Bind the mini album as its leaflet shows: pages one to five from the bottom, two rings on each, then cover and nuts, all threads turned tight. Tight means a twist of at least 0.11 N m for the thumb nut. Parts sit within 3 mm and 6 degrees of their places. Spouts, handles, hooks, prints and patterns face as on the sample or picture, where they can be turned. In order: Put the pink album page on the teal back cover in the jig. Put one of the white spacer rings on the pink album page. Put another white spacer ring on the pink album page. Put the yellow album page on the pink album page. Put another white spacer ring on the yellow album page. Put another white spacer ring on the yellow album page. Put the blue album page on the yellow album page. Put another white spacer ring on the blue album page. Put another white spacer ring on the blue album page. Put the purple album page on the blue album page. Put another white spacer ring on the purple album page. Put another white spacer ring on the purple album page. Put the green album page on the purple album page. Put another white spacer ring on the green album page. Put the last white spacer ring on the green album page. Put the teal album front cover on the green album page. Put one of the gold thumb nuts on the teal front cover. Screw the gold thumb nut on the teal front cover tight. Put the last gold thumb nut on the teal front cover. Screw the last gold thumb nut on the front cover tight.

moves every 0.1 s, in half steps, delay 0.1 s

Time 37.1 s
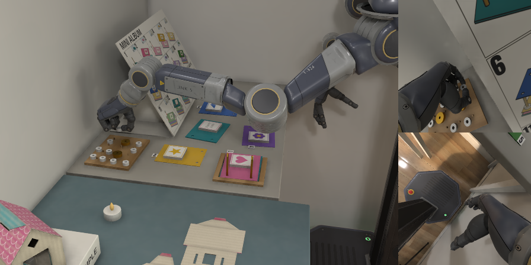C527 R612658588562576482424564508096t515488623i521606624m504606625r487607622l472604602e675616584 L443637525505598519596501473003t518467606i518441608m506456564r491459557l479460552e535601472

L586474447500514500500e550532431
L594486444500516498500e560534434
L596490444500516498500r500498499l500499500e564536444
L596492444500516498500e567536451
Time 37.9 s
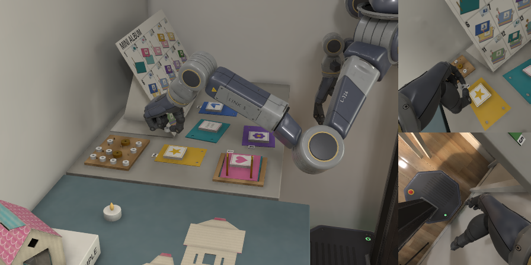C527 R612658588562576482424564508096t515488623i521606624m504606625r487607622l472604602e675616584 L482630501509598517588500453004t518467606i518441608m506455563r490457556l478458551e564617451

L594492444502518498500
L594492444500518498500
L590490446500516498500
L585492451500514498500
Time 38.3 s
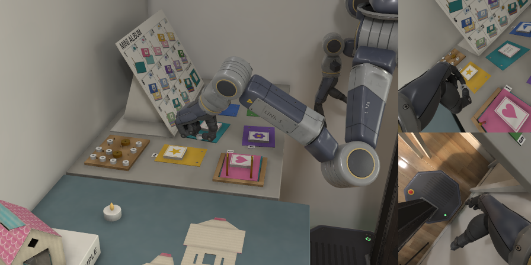C527 R612658588562576482424564509096t515488623i521606624m504606625r487607622l472604602e675616584 L502628488511598516582500443004t518467606i518441608m506455563r490457556l478458551e579622447

L564500464500512500500e548510498
L536514479
L515518492500504498500
hold
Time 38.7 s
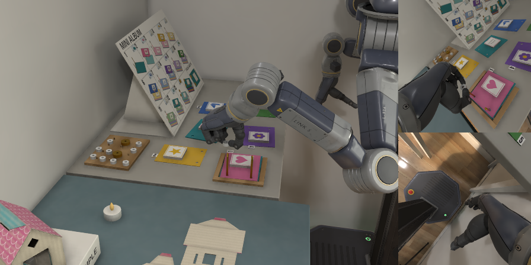C527 R612658588562576482424564509096t515488623i521606624m504606625r487607622l472604602e675616584 L513629481512598516578501437004t518467606i518441608m506455563r490457556l478458551e588624448

hold
hold
hold
L502506500
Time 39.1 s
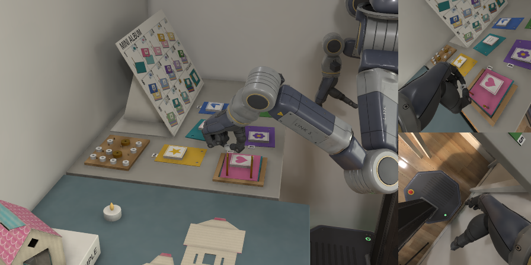C527 R612658588562576482424564509096t515488623i521606624m504606625r487607622l472604602e675616584 L513630481512598515577500437004t518467606i518441608m506455563r490457556l478458551e587624448

L502514500
L502516502
L502512502
L502508500
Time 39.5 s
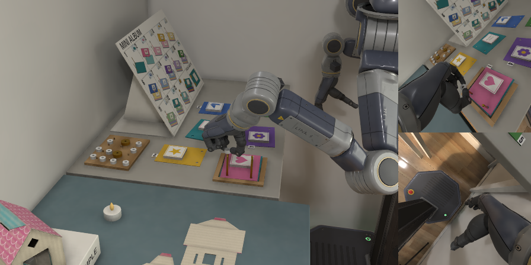C527 R612658588562576482424564509096t515488623i521606624m504606625r487607622l472604602e675616584 L514633481512598515577500437004t518467606i518441608m506455563r490457556l478458551e589626450

L500506500
hold
hold
L502500502
hold
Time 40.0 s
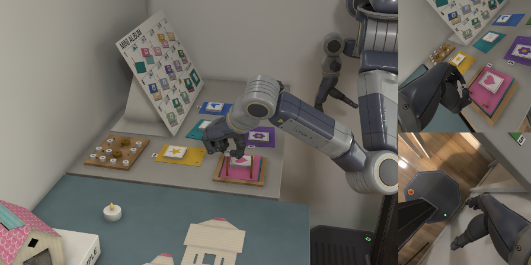C527 R612658588562576482424564509096t515488623i521606624m504606625r487607622l472604602e675616584 L513634481512598515578500437004t518467606i518441608m506455563r490457556l478458551e589626451

hold
L502510502
L502524502
L500534500
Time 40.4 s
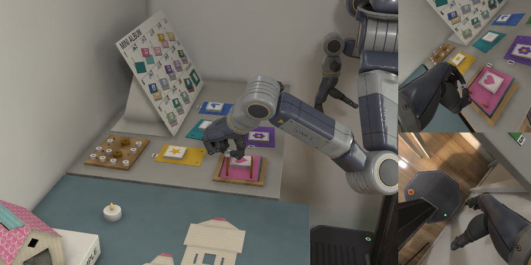C527 R612658588562576482424564509096t515488623i521606624m504606625r487607622l472604602e675616584 L514636481512598515577500437004t518467606i518441608m506455563r490457556l478458551e590628452

L500540500
L502542502
L502538502
L502528500
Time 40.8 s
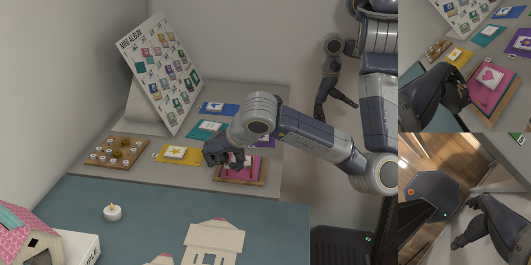C527 R612658588562576482424564509096t515488623i521606624m504606625r487607622l472604602e675616584 L514645481512598515577500437004t518467606i518441608m506455563r490457556l478458551e593631457

L502518500t500496499i501506497
Lt500499499i500502499
Lt500501500i500499500
L500500502t500502500i500498500
